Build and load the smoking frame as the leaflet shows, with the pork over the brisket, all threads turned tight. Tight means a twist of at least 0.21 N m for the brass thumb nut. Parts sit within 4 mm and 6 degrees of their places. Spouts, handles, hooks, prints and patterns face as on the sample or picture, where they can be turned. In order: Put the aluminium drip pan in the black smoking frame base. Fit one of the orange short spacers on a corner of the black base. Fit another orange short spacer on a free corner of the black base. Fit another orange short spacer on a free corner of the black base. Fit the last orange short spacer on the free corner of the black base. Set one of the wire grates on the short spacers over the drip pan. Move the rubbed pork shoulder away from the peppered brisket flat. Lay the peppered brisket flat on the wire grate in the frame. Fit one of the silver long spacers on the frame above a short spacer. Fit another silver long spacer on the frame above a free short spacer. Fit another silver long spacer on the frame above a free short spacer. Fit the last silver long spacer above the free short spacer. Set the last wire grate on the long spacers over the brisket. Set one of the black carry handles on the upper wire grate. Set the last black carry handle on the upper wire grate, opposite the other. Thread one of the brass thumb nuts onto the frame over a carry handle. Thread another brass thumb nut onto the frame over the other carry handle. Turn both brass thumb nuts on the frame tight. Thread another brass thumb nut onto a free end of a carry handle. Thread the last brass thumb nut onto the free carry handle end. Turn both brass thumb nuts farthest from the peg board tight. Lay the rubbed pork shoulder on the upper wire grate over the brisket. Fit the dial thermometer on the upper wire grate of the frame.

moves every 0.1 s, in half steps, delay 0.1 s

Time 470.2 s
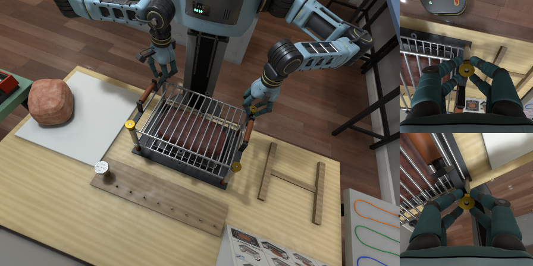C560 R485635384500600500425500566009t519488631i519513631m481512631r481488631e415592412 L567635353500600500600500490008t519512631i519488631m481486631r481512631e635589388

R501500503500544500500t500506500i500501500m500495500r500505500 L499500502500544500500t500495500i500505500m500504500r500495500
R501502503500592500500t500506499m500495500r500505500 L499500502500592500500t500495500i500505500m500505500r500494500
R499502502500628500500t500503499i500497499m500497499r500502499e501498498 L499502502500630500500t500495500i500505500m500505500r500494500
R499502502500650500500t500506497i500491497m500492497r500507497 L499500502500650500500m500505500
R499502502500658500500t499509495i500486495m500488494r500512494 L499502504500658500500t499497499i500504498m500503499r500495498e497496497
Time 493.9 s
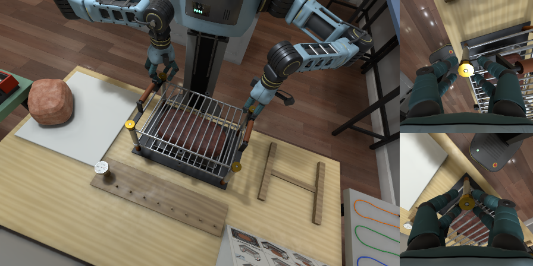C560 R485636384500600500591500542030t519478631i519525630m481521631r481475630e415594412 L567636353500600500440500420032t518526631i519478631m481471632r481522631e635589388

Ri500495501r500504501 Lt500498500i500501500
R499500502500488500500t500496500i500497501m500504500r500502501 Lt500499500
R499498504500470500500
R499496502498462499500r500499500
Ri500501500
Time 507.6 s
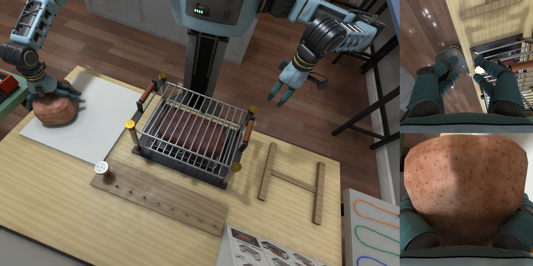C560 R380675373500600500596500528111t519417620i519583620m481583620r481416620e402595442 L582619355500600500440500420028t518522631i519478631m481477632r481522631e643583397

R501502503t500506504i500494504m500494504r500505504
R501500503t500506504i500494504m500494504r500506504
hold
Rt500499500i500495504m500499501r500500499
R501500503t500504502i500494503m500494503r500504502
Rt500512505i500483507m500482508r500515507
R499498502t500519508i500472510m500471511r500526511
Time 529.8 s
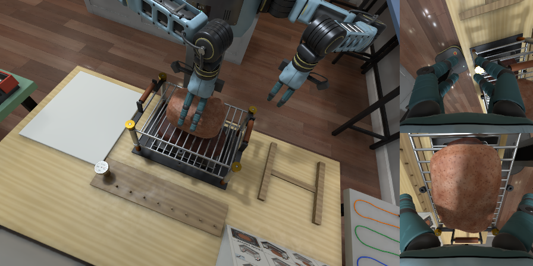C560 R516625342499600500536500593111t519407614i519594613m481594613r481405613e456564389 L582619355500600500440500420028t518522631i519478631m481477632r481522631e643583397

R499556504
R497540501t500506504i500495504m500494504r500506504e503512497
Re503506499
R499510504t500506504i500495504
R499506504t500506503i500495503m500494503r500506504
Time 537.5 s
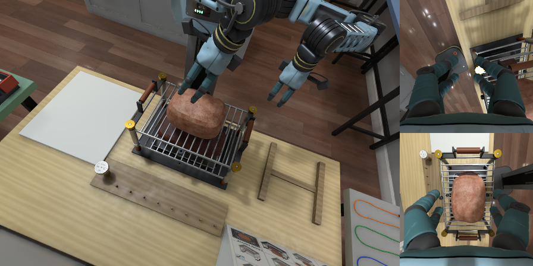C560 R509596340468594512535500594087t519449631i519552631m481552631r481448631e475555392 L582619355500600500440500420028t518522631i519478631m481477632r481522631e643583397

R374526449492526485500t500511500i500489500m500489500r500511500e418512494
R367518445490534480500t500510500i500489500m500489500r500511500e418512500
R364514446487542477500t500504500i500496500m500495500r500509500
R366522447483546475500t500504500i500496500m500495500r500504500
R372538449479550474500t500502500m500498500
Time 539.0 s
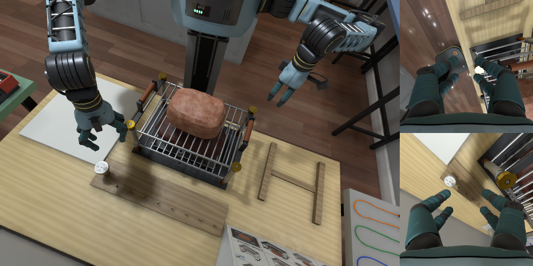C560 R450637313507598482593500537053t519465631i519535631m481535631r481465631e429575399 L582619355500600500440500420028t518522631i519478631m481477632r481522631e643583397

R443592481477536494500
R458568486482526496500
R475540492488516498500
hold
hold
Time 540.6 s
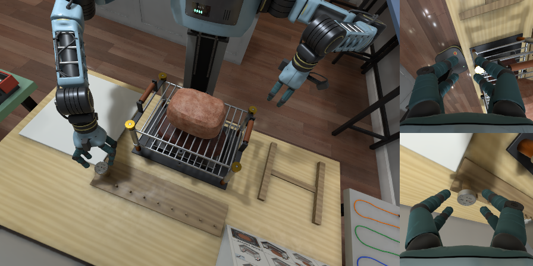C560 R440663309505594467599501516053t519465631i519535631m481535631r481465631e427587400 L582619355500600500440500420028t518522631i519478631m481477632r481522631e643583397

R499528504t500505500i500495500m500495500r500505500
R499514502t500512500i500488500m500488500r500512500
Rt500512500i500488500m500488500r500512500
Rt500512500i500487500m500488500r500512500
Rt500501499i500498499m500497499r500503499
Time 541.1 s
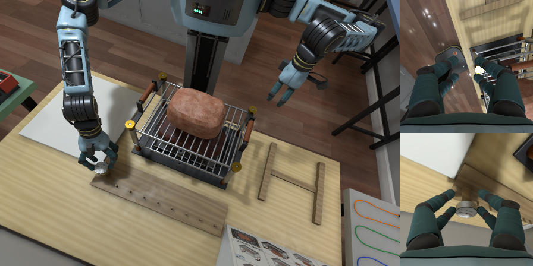C560 R440668309504594466599501516028t519478631i519523632m481527632r481473632e428589399 L582619355500600500440500420028t518522631i519478631m481477632r481522631e643583397

R501502504t500501499i500496498m500492498r500508498
Rt500503498i500492497m500487496r500513496
Ri500491497m500486496r500514496
hold
R499498502
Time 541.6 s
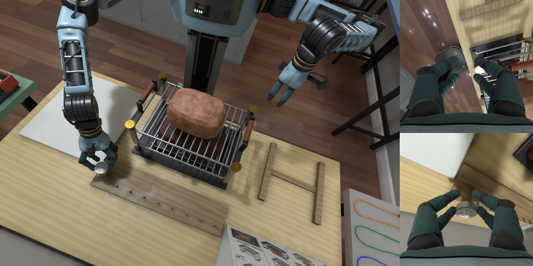C560 R440668310504594466599501516016t519482629i519515629m481527631r481473631e427589399 L582619355500600500440500420028t518522631i519478631m481477632r481522631e643583397

R499488502i500499499
R499474504
R501456504e492476504
R500442506i500501500e491466503
R500432506
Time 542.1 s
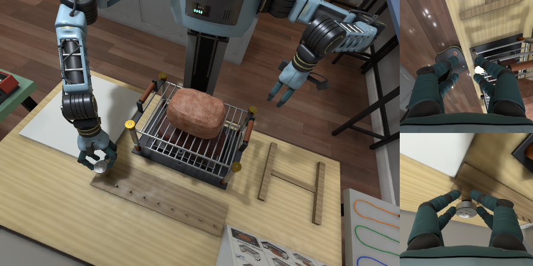C560 R440665310504594466599501516014t519482629i519513627m481527631r481473631e426586400 L582619355500600500440500420028t518522631i519478631m481477632r481522631e643583397

R501424509
R507410517
R511392529
R516374541e469440536
R518362548503500499500e472436541
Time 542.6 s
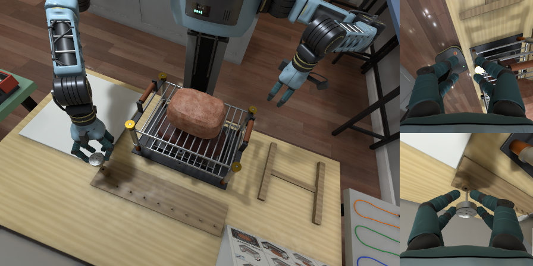C560 R442646313504594466599501516015t519482629i519514628m481527631r481473631e422577405 L582619355500600500440500420028t518522631i519478631m481477632r481522631e643583397

R522358554e475436542
R527360558e480440542
R538366563e485442539
R550376571
R568394580503498499500
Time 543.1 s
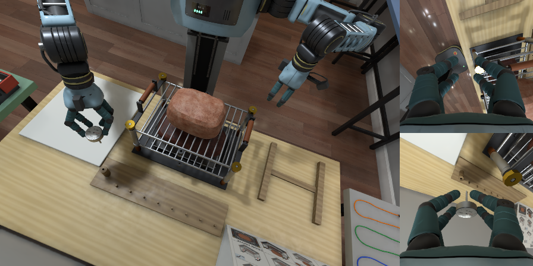C560 R446623322505594467599501516015t519482629i519514628m481527631r481473631e417565414 L582619355500600500440500420028t518522631i519478631m481477632r481522631e643583397

R584412589504498499500
R599438594
R609458596
R615478597e510470508
R619488597503500499500e517468499
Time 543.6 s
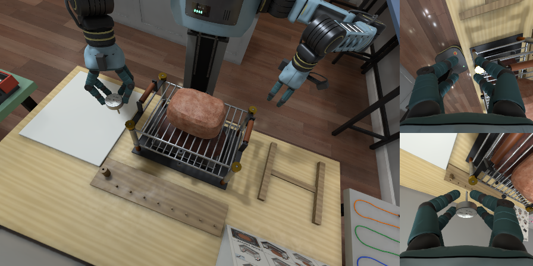C560 R463608339505595468599501516015t519482629i519514628m481527631r481473631e416559419 L582619355500600500440500420028t518522631i519478631m481477632r481522631e643583397

R621496597e523466493
R621498597e530466485
R623500598504500499500e537464477
R621500597e547460472
R624504596e556458466
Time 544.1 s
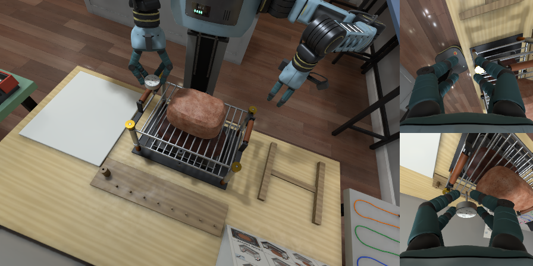C560 R486607356504595469599501516015t519482629i519514628m481527631r481473631e421552417 L582619355500600500440500420028t518522631i519478631m481477632r481522631e643583397

R625508592e568458461
R629520581e582462451
R631534569503498497500e597468444
R630550554e609478437
R625560542e616488437
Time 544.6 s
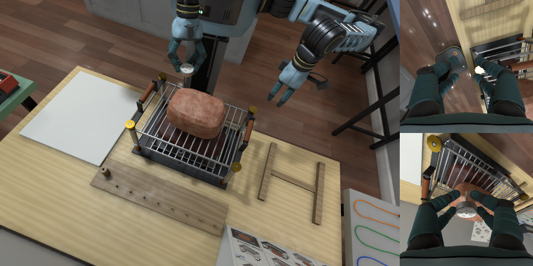C560 R510610372504595470599501516015t519482629i519514628m481527631r481473631e437544408 L582619355500600500440500420028t518522631i519478631m481477632r481522631e643583397

R600562529e600500447
R570558519e574508461
R538542513
R516526508
R504512506501500498500
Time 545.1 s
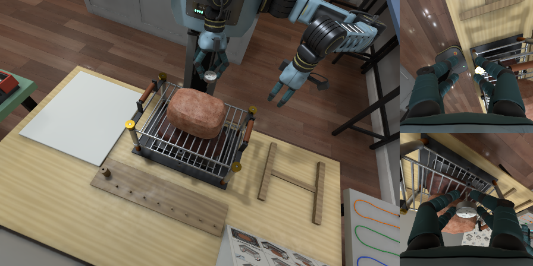C560 R526621376505595471599500516015t519482629i519514628m481527631r481473631e451544401 L582619355500600500440500420028t518522631i519478631m481477632r481522631e643583397

hold
hold
hold
R499498502
hold
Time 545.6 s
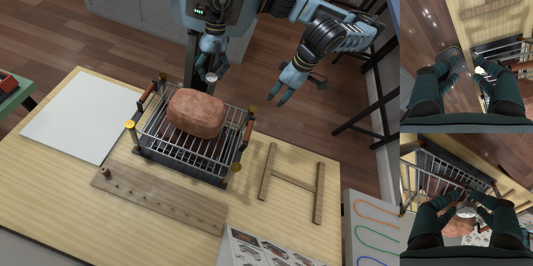C560 R526622376505596471599500517015t519482629i519514628m481527631r481473631e451545400 L582619355500600500440500420028t518522631i519478631m481477632r481522631e643583397

R499502502
R499514502
R499526502
R499532502499502502500
R499530502
R499526504
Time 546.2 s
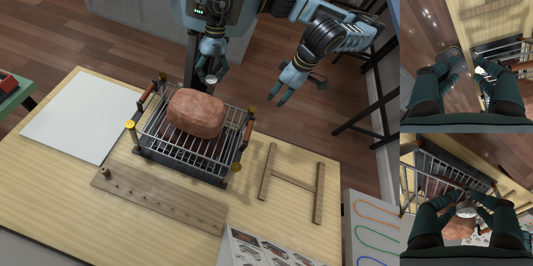C560 R526626376504596471599500516015t519482629i519514628m481527631r481473631e453546399 L582619355500600500440500420028t518522631i519478631m481477632r481522631e643583397

R499520504
R499514504
hold
hold
hold
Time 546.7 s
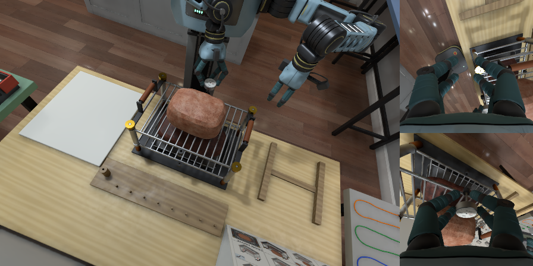C560 R526629376504596471599500516015t519482629i519514628m481527631r481473631e454547398 L582619355500600500440500420028t518522631i519478631m481477632r481522631e643583397

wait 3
R497498501
R500498500
hold
R499498502
hold
hold
R497510501
R497524501
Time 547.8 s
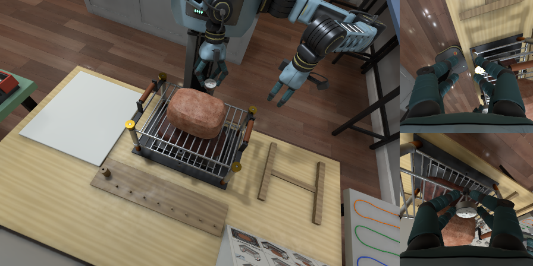C560 R527629376504596471599500516015t519482629i519514628m481527631r481473631e454547398 L582619355500600500440500420028t518522631i519478631m481477632r481522631e643583397

R497540501
R499548504e515514488
R499544504e515512488
R499534504e511510491
Rt500495501i500506502m500492498r500508498e506506494
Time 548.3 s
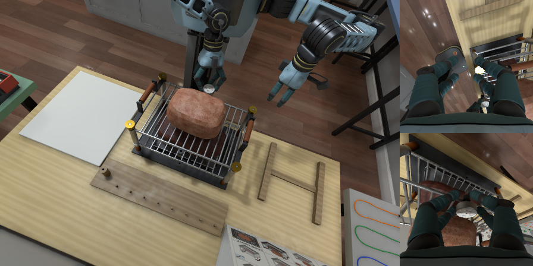C560 R527637376504596471599500516015t519482629i519514628m481527631r481473631e456549396 L582619355500600500440500420028t518522631i519478631m481477632r481522631e643583397

Rt500487502i500516504m500503500r500497500
Rt500482502i500523503m500510500r500490500
Rt500485501m500511500r500489500
hold
Ri500505500m500504500
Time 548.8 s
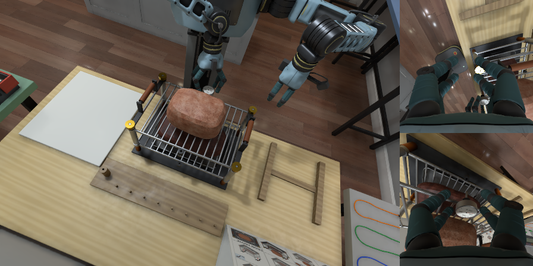C560 R527638376504596471599500516058t519462631i519537631m481538631r481462631e457550395 L582619355500600500440500420028t518522631i519478631m481477632r481522631e643583397

hold
hold
R497486503
R497470503
R499440504
R499416502
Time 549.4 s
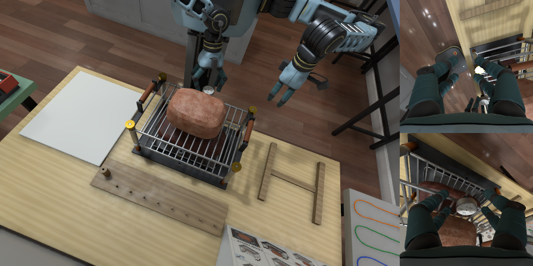C560 R526635376504596471599501516059t519462631i519537631m481538631r481462631e455549396 L582619355500600500440500420028t518522631i519478631m481477632r481522631e643583397

R499394502e473466531
R499390502e475466532
R499404504e480472527
R499428502e487480519
R497456501
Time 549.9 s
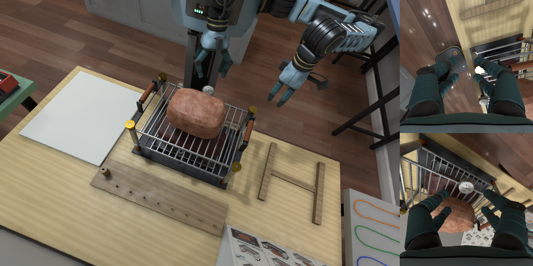C560 R527616376504595471599500516059t519462631i519537631m481538631r481462631e451543402 L582619355500600500440500420028t518522631i519478631m481477632r481522631e643583397

hold
hold
hold
hold
R499500504
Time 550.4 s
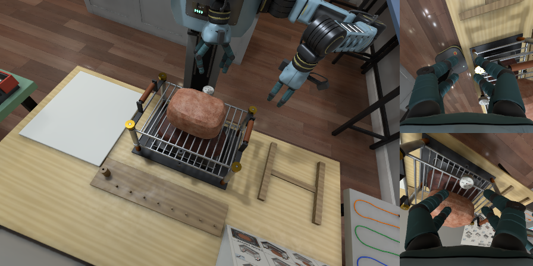C560 R526613376504596471599500516059t519462631i519537631m481538631r481462631e451542402 L582619355500600500440500420028t518522631i519478631m481477632r481522631e643583397

hold
hold
hold
hold
hold
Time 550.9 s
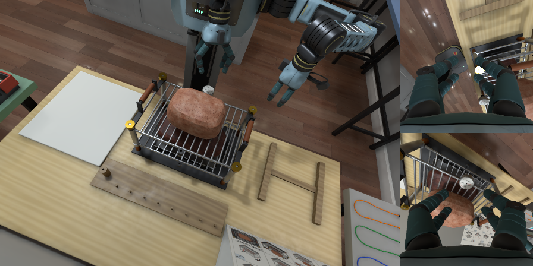C560 R527614376504596471599500516059t519462631i519537631m481538631r481462631e451542402 L582619355500600500440500420028t518522631i519478631m481477632r481522631e643583397

done
